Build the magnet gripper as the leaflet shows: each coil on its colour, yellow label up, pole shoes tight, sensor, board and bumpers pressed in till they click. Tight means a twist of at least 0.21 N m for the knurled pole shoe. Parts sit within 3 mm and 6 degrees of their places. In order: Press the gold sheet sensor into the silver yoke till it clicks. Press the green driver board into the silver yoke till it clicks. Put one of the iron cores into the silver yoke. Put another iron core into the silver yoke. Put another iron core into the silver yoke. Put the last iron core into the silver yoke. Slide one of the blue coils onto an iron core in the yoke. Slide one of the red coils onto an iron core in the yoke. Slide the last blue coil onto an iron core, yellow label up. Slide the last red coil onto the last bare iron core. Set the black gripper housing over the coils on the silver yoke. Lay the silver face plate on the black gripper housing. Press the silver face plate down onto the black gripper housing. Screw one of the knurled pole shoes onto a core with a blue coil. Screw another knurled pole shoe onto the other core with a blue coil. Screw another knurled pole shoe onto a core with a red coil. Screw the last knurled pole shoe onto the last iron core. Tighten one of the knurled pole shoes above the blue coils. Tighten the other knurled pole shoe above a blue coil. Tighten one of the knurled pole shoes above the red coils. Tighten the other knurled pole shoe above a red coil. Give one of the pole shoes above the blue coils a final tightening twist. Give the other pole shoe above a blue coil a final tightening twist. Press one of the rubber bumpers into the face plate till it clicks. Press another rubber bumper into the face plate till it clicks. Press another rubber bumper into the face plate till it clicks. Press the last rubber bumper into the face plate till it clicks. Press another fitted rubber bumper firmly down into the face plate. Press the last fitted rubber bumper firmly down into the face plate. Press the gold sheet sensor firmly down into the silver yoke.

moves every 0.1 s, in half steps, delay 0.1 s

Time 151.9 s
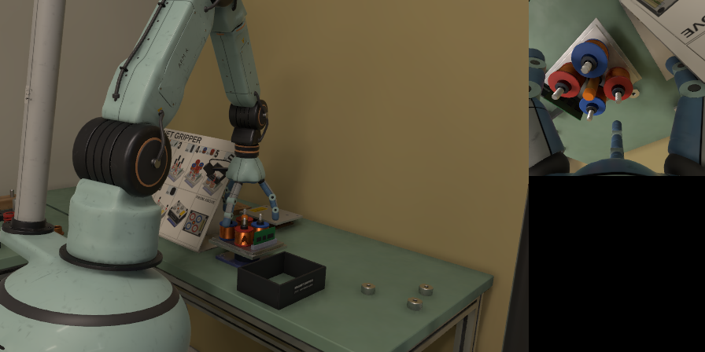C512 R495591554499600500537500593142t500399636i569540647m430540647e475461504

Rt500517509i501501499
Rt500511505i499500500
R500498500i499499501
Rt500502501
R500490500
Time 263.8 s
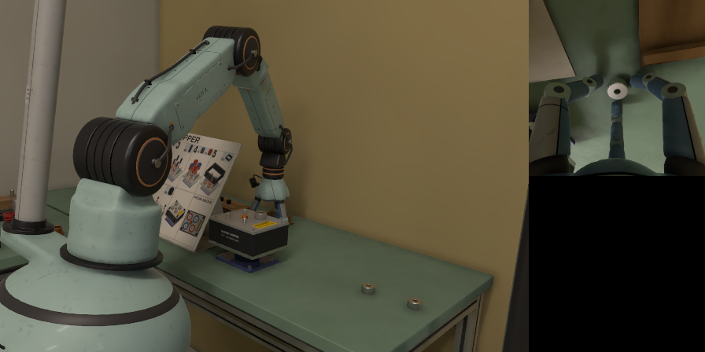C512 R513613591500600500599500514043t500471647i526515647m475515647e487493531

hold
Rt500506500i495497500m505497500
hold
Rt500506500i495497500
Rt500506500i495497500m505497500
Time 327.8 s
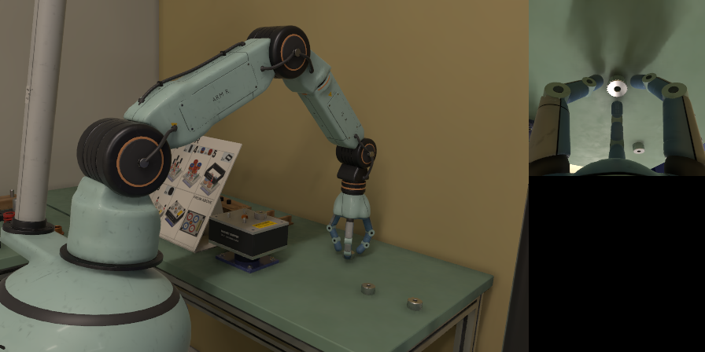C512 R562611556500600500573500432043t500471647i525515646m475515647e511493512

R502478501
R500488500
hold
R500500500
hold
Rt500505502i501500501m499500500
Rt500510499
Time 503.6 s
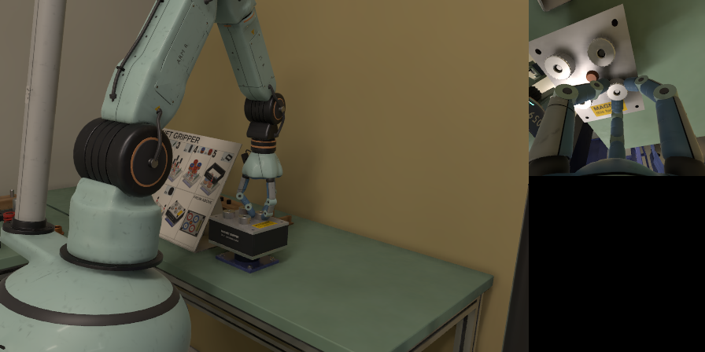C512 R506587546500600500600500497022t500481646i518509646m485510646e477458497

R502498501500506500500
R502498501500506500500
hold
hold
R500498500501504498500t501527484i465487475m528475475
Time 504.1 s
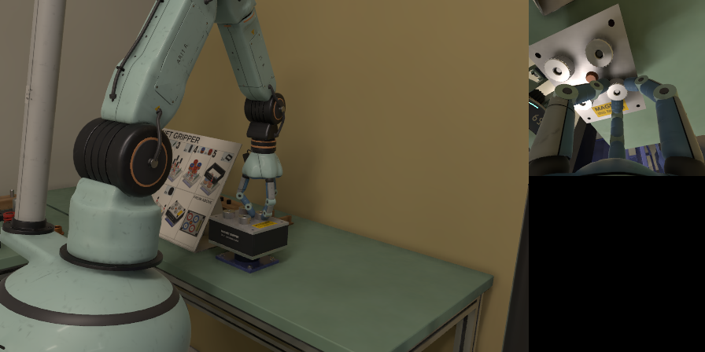C512 R506587546500600500600500494022t500481646i518509646m485510646e477458497

hold
R502498501500504500500
hold
R500498500500504500500
hold
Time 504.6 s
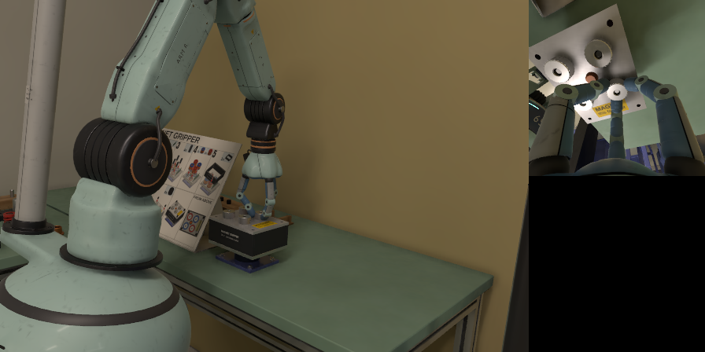C512 R506587546500600500600500492022t500481646i517509646m484509646e477458497

R502500501500504500500
R502498501500506500500
hold
R500500500500504500500
hold
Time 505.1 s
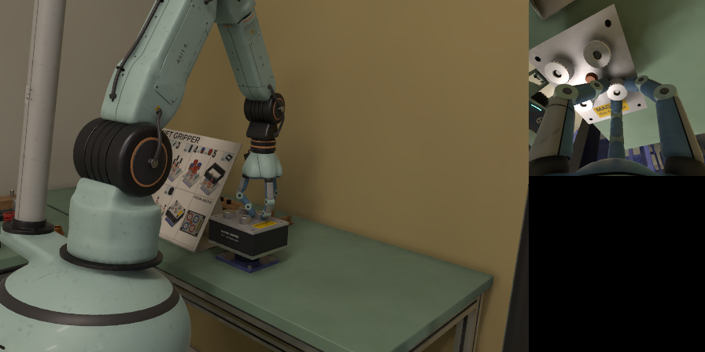C512 R506587546500600500599500489022t500481646i517509646m484509646e477458497

R502498501500504500500
hold
R500498500500504500500
R500498500500506500500
hold
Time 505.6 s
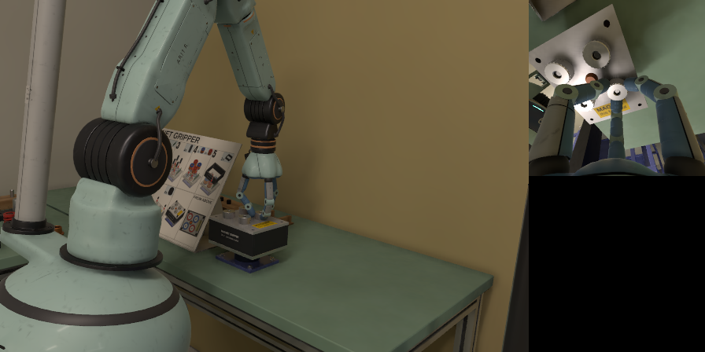C512 R506587546500600500599500488022t500481646i517509646m484509646e477458497

hold
R502498501502504501500t501526484i464488475
R502498501502506501500
hold
R500498500501504498500
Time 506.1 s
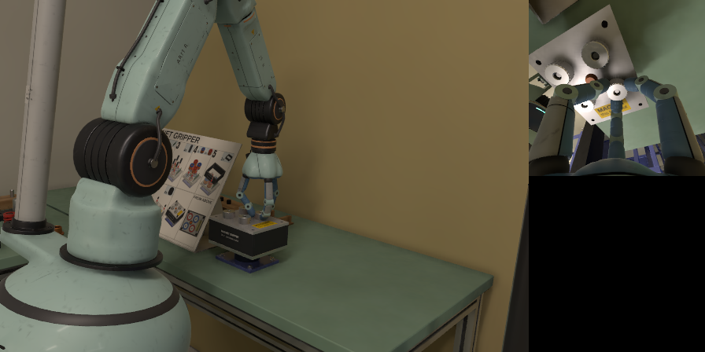C512 R506587546500600500599500485022t500481646i517509646m484509646e477458497

hold
R502498501500504500500
R502498501500506500500
hold
R500500500500500500500
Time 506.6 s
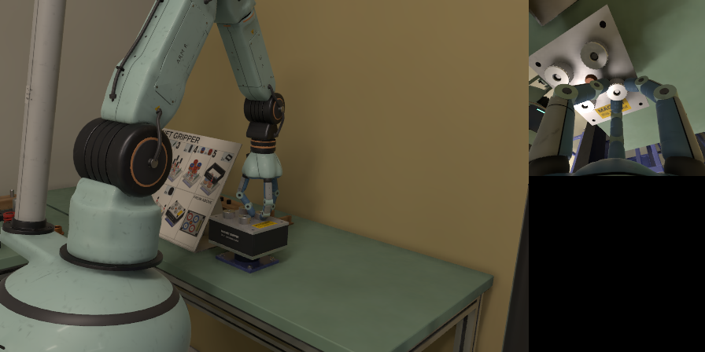C512 R506587546501600500598499483022t500481646i517510646m484509646e477458497

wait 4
Rt501522488i471487481m525482482
Rt500509497i487496495m510492495
R500498500t500499500i501500500m499500500
Rt500497500i502502500m497501500
Rt500496500i503502500m497501500
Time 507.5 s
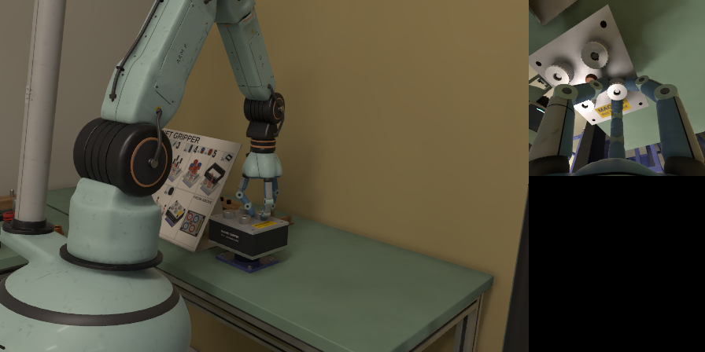C512 R506586546501600500599500483026t500479646i519510646m482510647e477458497

Rt500498499
Ri501501500
Rm497501500
Rt500499501i501501500m497502500
hold
R500496500t500498501
R489476499500506500500
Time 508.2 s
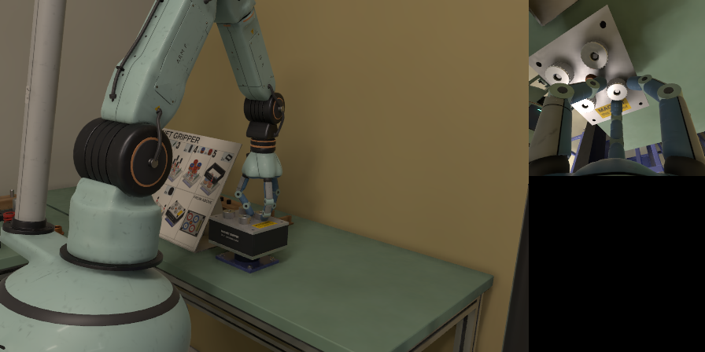C512 R506586546500600500599500483033t500476646i521512646m478512647e477457497

R475458500500516500500
R455464498500534500500
R439486498501552503500
R434504499501560503500
R436516499499556502500
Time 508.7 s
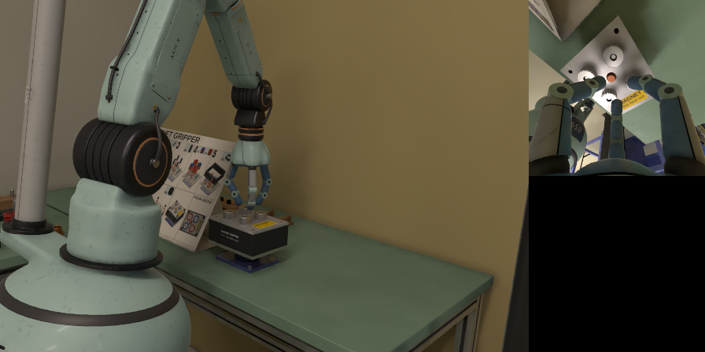C512 R495580545500600501589500454035t500474647i522512646m478513647e470453491

R457530499499536502500
R479538500
R494528499502504501500
hold
hold
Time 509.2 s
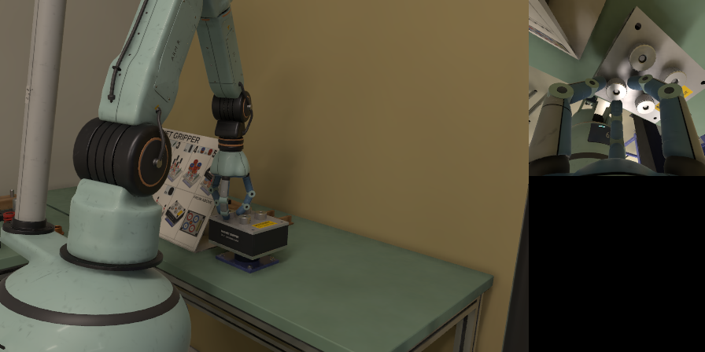C512 R487587545500600500576500435035t500474647i522512646m478513646e470455495

hold
Rt500505500i496498500m504498500
hold
Rt500505500i496498500m504498500
R500500500500502500500t500500499i496498500m504498500
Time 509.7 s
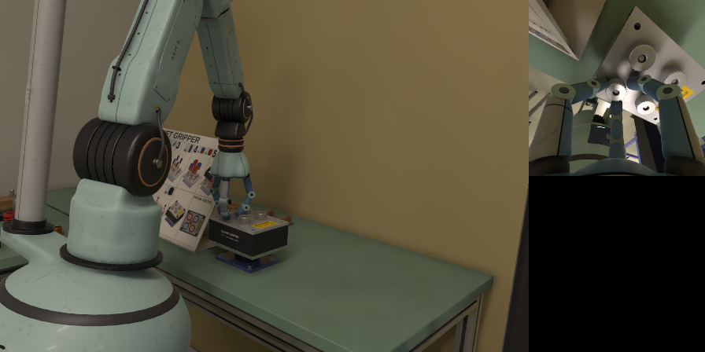C512 R487587545500600501576500435028t500478647i519511646m481511647e470455495

Rt500500499i496498500m504498500
R500500500500504500500t500501500i500499500m501500500
R500500500500506500500t500513495i487492493m513493493
R500500500500508500500t500523489i475486483m525486483
R500500500500510500500t500530483i467481474m533480474
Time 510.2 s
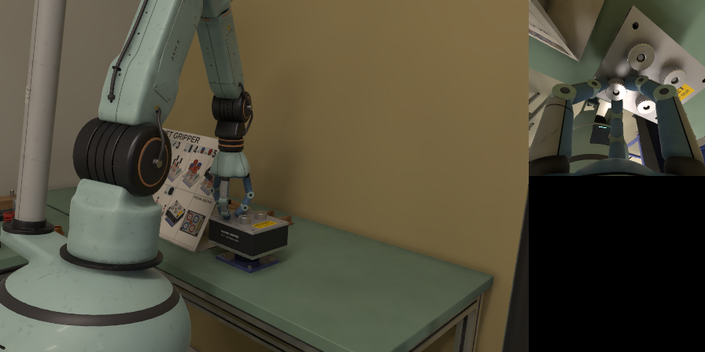C512 R487587545500600501574500433025t500478647i518510647m483510647e470455495

R500500500500510500500t500528484m531480475
R500498500500510500500i468482476m530480476
R502498501500508500500
R502498501500508500500m529479476
R500498500500508500500
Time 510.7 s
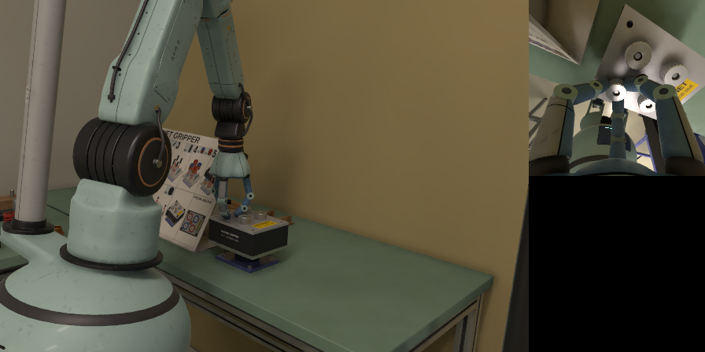C512 R487587545500600500568500426022t500480646i517509646m485511645e470455495

R502498501500508500500
R502498501500506500500
R502498501500506500500
Ri467484476m528477477
R502498501500504500500
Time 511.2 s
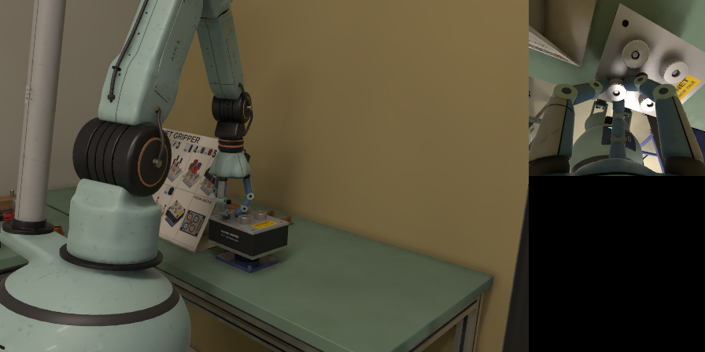C512 R487587545500600500563500423022t500480646i517508646m486511645e470455495

hold
hold
R502498501500504500500i466485476m527476476
hold
R502498501500504500500
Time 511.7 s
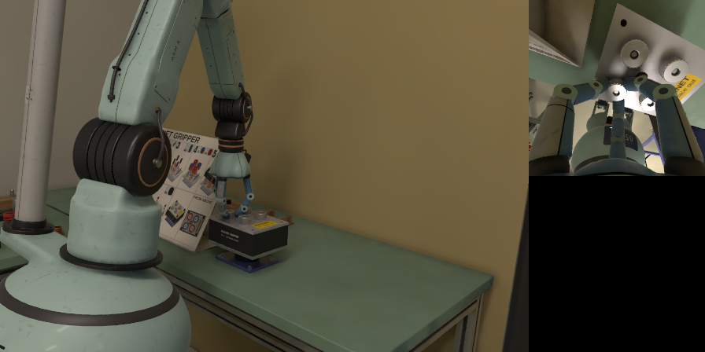C512 R487587545500600500562500421022t500480646i517508646m486511645e470455495

hold
R500498500500504500500
Ri466486476m527475476
hold
R502498501500504500500
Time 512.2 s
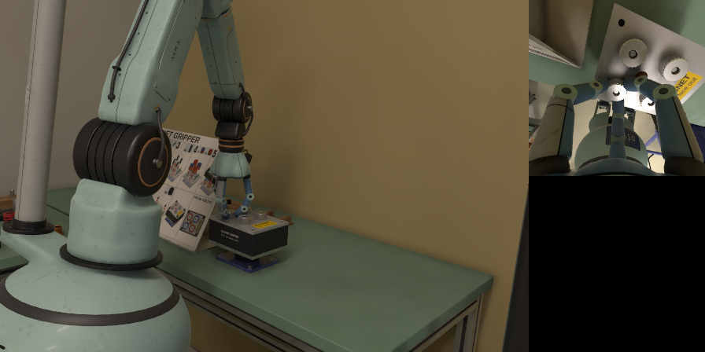C512 R487587545500600500560501420022t500480646i517508646m485511645e470455495

hold
R500498500500504500500
hold
R502498501500504500500
hold
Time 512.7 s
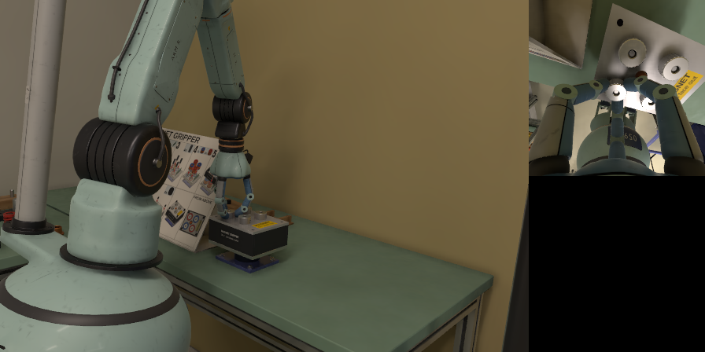C512 R487587545500600500559501419022t500480646i517508646m485510645e470455495

R500498500498504499500
Ri466487476m527475476
R502498501500504500500
hold
R500498500500504500500
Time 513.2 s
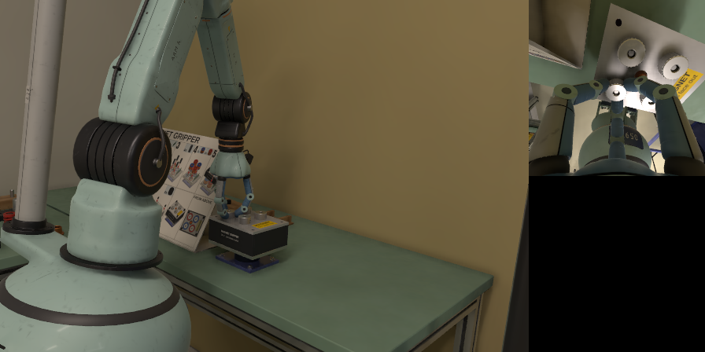C512 R487587545500600500557500418022t500480646i516509645m484509646e470455495

R500498500500506500500
hold
hold
R502498501500504500500
hold
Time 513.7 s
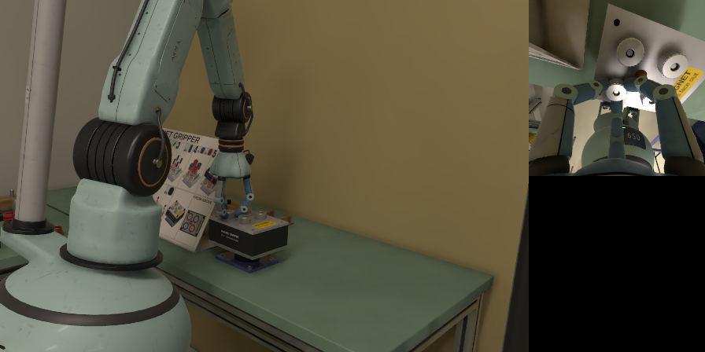C512 R487587545500600500555500416022t500480646i516509646m484509646e470455495

R500498500500504500500
R500498500501504498500
R502498501501504498500
R502498501500504500500
R502498501500506500500
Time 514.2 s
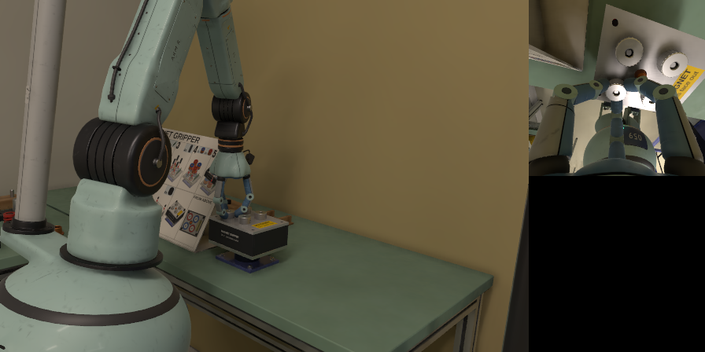C512 R487587545500600500553500415022t500480646i516509646m484509646e470455495

hold
R500498500500504500500
hold
R502498501500504500500
hold
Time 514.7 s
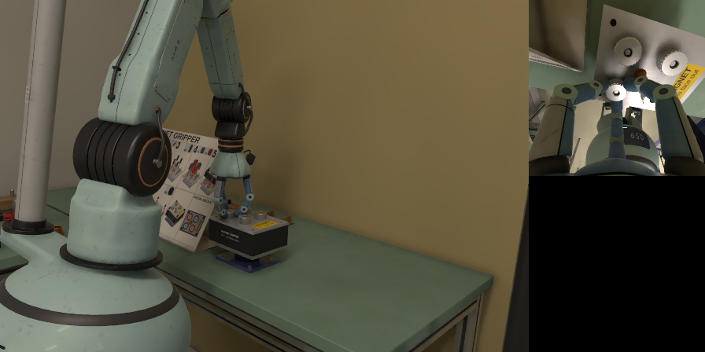C512 R487587545500600500551500414022t500480646i516509646m484509646e470455495

R502498501500504500500
R502498501500506500500
hold
R502498501500504500500t501527484i465488475m527475476
R502498501500504500500
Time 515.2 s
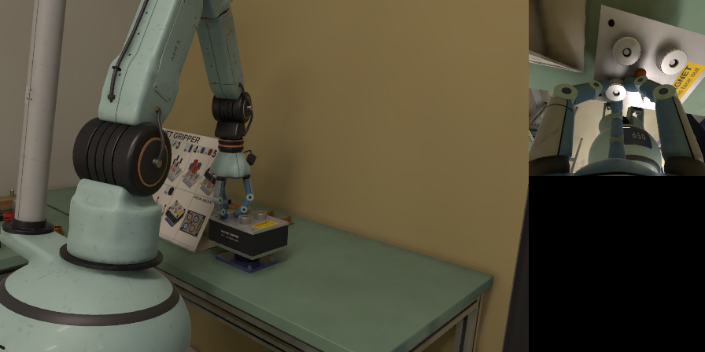C512 R487587545500600500549500413022t500480646i516509646m484509646e470455495

R502498501500506500500
R500500500500500500500
hold
hold
hold
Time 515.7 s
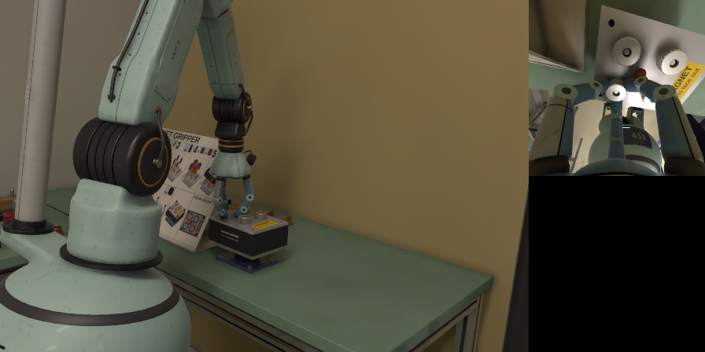C512 R487587545500600500549500413022t500480646i516509645m483508646e470455495

hold
Rt500517492i478491488m519486488
Rt500503499i496498499m504497499
R500498500t500498500i501501500m499501500
Rt500496500i503502500m497501500
Rt500496499i503503499m496501499
hold
Rt500499500m498501500
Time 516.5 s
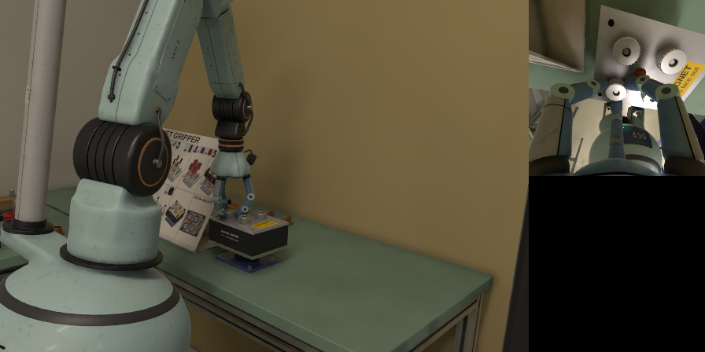C512 R487587545500600500548500413030t500476646i520511646m480510646e470455495

Rt500499501i502502501m497502501
Rt500499501i502501501m498502501
R500498500i502501501m498502501
R500494500t500499500
R500486500
R500482500i501501500
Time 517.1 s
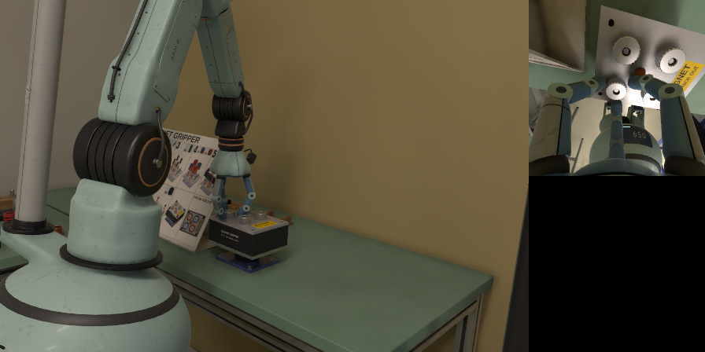C512 R487586545500600500548500412036t500474646i522513646m477513647e470454495

R500488500
hold
hold
R505490496500476500500t500501500i499499500m501500500
R510480490500454500500t500503499i495497498m505497498
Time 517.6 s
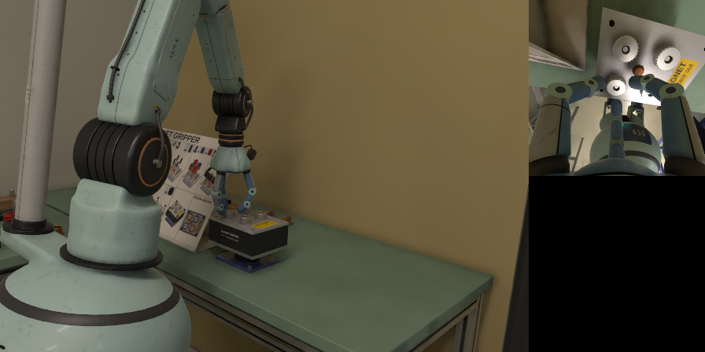C512 R487583545500600500554500416037t500473646i523514646m477513647e469453492

R513482489500442500500t500500501i500499500m501500500
R512490491498438499500t500505499i494496498m507496498
R510496490499438497500t500499501i501501501m498501501
R510498490501438498500i501501501
R510498490500436500500
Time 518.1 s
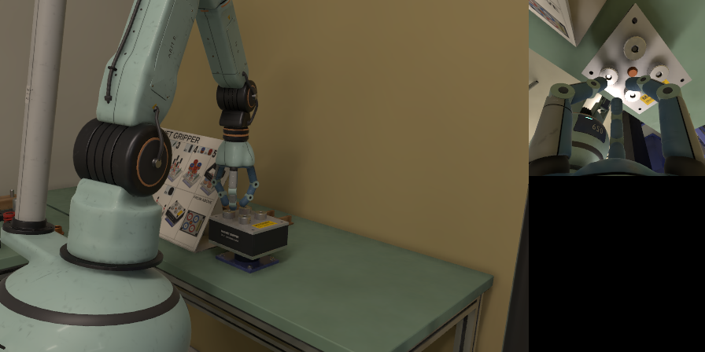C512 R490580542500600500589500454030t500476646i520511646m481511646e468452489

R509498492498436499500t500499500
R509500492498436499500
R510500490500436500500
R510500490500436500500
R509502492500438500500
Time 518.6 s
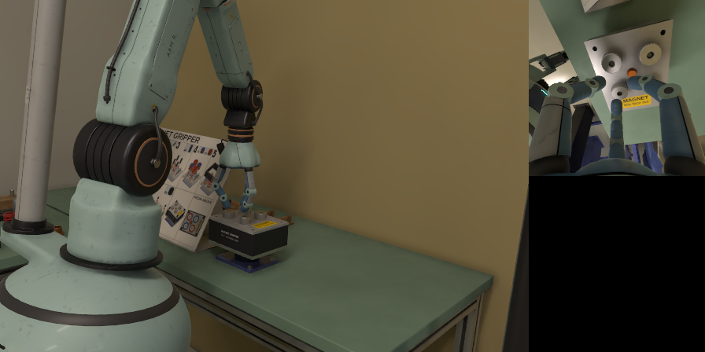C512 R493580539500600500598500519034t500474647i522512647m478512647e469451487

R509504492498436499500
R512506491498436499500
R513508489500436500500
R510512490501440498500
R507524492501460498500
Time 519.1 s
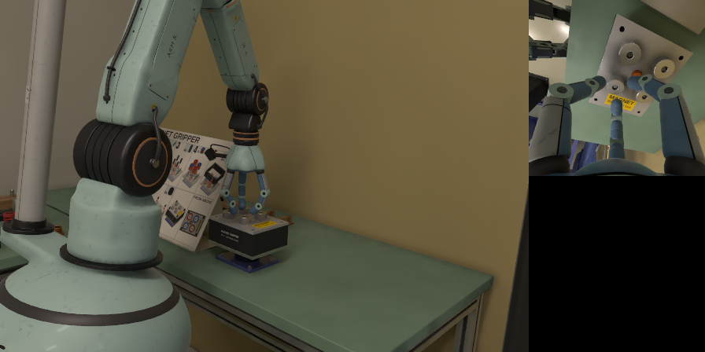C512 R496582536500600500571500571034t500474647i522512647m478512647e470452488

R505534496500480500500
R503524499
R500508500
hold
hold
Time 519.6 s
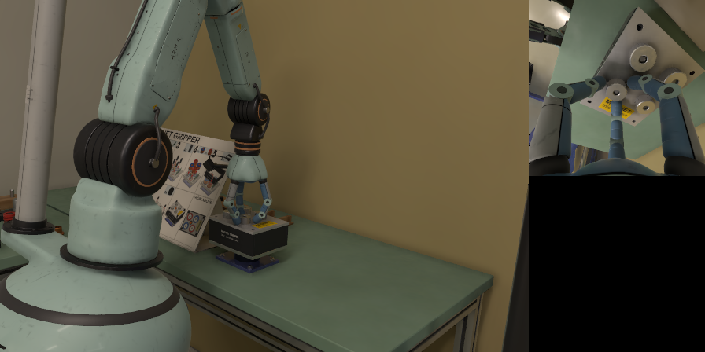C512 R497587536500600500564500577034t500474647i522512647m478512647e472454491

Rt500505500i496498500m505498500
hold
Rt500505500i496497500m505498500
R500500500500502500500t500505500i496497500m505497500
Rt500501499i498499499m502499499
